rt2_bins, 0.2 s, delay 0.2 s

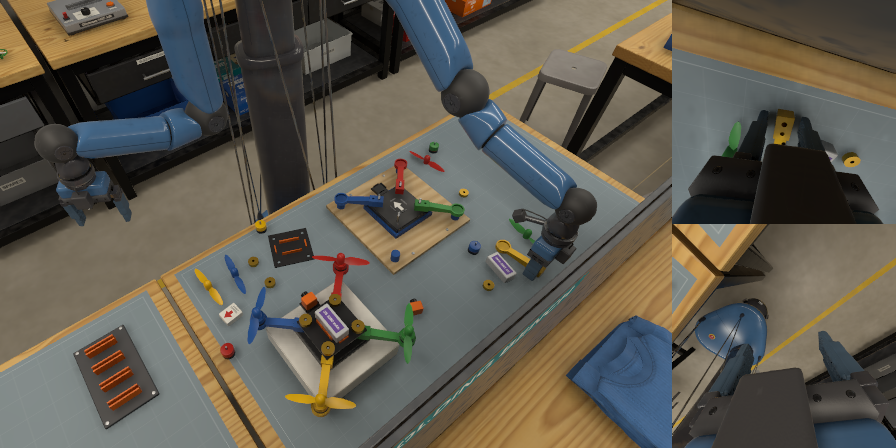R 191 -480 910, 0 0 -100, -17 -98 0, 94. L 573 471 815, 0 0 -100, 42 -91 0, 44. Base. Camera 989 -162 1720, -59 19 -78, 30 95 0

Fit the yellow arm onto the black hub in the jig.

0 128 128 128 128 128 128 0 128 128 128 128 128 128 243 128 128 128
